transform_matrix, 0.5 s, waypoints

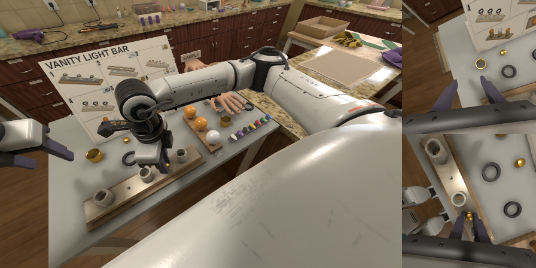R 371 -52 906, 0 0 -100, 85 -52 0, 24. L 499 199 990, 33 7 -94, -18 -97 -13, 70. Base. Head -32 52. Camera 134 -40 1330, 53 -33 -78, -53 -85 0
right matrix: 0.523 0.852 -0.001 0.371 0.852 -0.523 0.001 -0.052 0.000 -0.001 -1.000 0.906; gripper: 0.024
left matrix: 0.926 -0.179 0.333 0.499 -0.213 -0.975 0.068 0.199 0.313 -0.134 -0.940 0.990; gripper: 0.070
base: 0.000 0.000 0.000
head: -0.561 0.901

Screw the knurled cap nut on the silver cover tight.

right matrix: 0.998 -0.068 0.000 0.372 -0.068 -0.998 0.001 -0.053 0.000 -0.001 -1.000 0.906; gripper: 0.014
left matrix: 0.926 -0.179 0.333 0.499 -0.213 -0.975 0.069 0.199 0.312 -0.135 -0.940 0.990
